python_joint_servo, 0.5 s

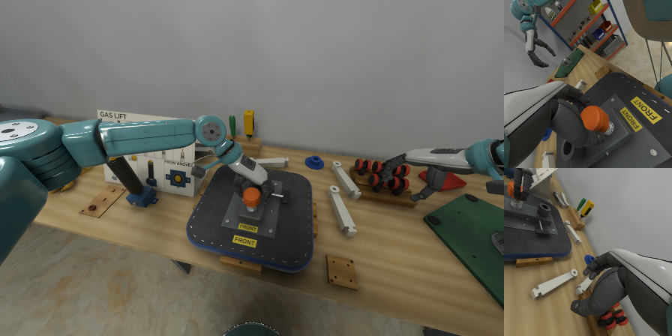R joints 103 91 -89 121 88 -58 8, 439 -376 1011, 0 0 -100, 92 39 0, 54, tips 15 12 124, 24 81 126, 7 82 125. L joints 98 25 -97 92 114 -54 -44, 460 1 942, 0 0 -100, 19 98 0, 47, tips 15 -13 125, 24 -75 126, 7 -75 126. Torso joints 280. Base. Camera 161 0 1339, 72 1 -69, 1 -100 0
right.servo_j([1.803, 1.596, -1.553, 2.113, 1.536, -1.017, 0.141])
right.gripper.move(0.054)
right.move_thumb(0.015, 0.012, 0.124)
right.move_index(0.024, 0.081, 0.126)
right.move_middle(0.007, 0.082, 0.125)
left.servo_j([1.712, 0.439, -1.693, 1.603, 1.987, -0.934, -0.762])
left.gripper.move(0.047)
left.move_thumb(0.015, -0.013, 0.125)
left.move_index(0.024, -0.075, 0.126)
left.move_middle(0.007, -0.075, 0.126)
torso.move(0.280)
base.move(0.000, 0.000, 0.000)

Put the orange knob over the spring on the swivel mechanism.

right.servo_j([1.803, 1.593, -1.552, 2.112, 1.535, -1.018, 0.142])
right.move_thumb(0.016, 0.012, 0.124)
left.servo_j([1.641, 0.061, -1.588, 0.997, 2.133, -1.696, -1.842])
left.gripper.move(0.032)
left.move_thumb(0.015, -0.026, 0.123)
left.move_index(0.023, -0.067, 0.124)
left.move_middle(0.007, -0.066, 0.123)
